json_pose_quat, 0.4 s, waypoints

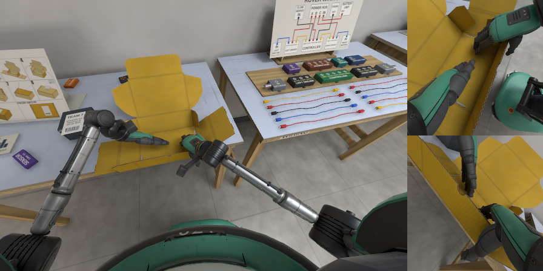R 411 18 788, 12 6 -99, 85 52 14, 96, tips 15 -7 124, 21 106 124, 4 106 125, -12 107 122, -28 104 102. L 383 170 821, -52 -9 -85, -74 54 40, 30, tips 55 -104 74, 27 -144 97, 4 -153 102, -18 -145 97, -40 -123 85. Base. Head -5 50. Camera 103 -8 1338, 59 -5 -81, -9 -100 0
{"right": {"position": [0.411, 0.018, 0.788], "rotation": [0.039, 0.489, 0.870, 0.058], "gripper": 0.096, "thumb": [0.015, -0.007, 0.124], "index": [0.021, 0.106, 0.124], "middle": [0.004, 0.106, 0.125], "ring": [-0.012, 0.107, 0.122], "little": [-0.028, 0.104, 0.102]}, "left": {"position": [0.383, 0.170, 0.821], "rotation": [0.262, 0.473, -0.836, -0.092], "gripper": 0.030, "thumb": [0.055, -0.104, 0.074], "index": [0.027, -0.144, 0.097], "middle": [0.004, -0.153, 0.102], "ring": [-0.018, -0.145, 0.097], "little": [-0.040, -0.123, 0.085]}, "base": [0.000, 0.000, 0.000], "head": [-0.086, 0.870]}

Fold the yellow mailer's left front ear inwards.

{"right": {"position": [0.411, 0.018, 0.775], "rotation": [0.021, 0.487, 0.872, 0.035], "thumb": [0.015, -0.008, 0.123], "middle": [0.006, 0.105, 0.127], "little": [-0.028, 0.104, 0.103]}, "left": {"position": [0.379, 0.189, 0.866], "rotation": [0.291, 0.481, -0.821, -0.104], "gripper": 0.027, "ring": [-0.025, -0.132, 0.109], "little": [-0.040, -0.123, 0.086]}}
